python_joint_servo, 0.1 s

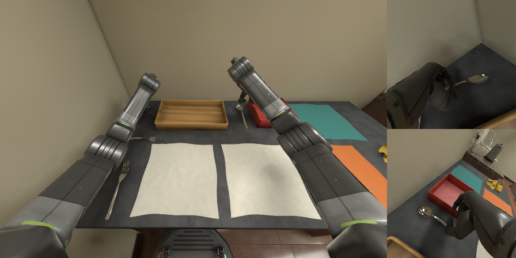R joints 75 19 -49 66 14 -114 102, 651 -271 105, 21 0 -98, 13 -99 3, 12, tips 17 27 106, 18 65 107, 6 44 73, -10 40 66, -21 39 59. L joints 67 10 -31 54 -7 -110 94, 651 285 32, 11 0 -99, -6 -100 -1, 0, tips 18 -36 106, 20 -53 109, 6 -45 63, -10 -43 56, -22 -42 51. Torso joints 259. Base. Head 0 43. Camera 112 0 488, 68 0 -73, 0 -100 0
right.servo_j([1.318, 0.326, -0.854, 1.145, 0.237, -1.986, 1.786])
right.gripper.move(0.012)
right.move_thumb(0.017, 0.027, 0.106)
right.move_index(0.018, 0.065, 0.107)
right.move_middle(0.006, 0.044, 0.073)
right.move_ring(-0.010, 0.040, 0.066)
right.move_little(-0.021, 0.039, 0.059)
left.servo_j([1.166, 0.169, -0.541, 0.949, -0.114, -1.912, 1.647])
left.gripper.move(0.000)
left.move_thumb(0.018, -0.036, 0.106)
left.move_index(0.020, -0.053, 0.109)
left.move_middle(0.006, -0.045, 0.063)
left.move_ring(-0.010, -0.043, 0.056)
left.move_little(-0.022, -0.042, 0.051)
torso.move(0.259)
base.move(0.000, 0.000, 0.000)
head.move(0.000, 0.749)

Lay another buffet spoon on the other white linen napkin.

right.servo_j([1.328, 0.285, -0.848, 1.041, 0.222, -1.967, 1.824])
right.gripper.move(0.014)
right.move_thumb(0.017, 0.026, 0.107)
right.move_index(0.017, 0.067, 0.108)
right.move_middle(0.006, 0.044, 0.074)
right.move_ring(-0.010, 0.041, 0.066)
right.move_little(-0.021, 0.039, 0.060)
left.move_thumb(0.019, -0.039, 0.105)
left.move_index(0.021, -0.047, 0.105)
left.move_ring(-0.010, -0.042, 0.057)
left.move_little(-0.022, -0.042, 0.050)
head.move(-0.002, 0.749)
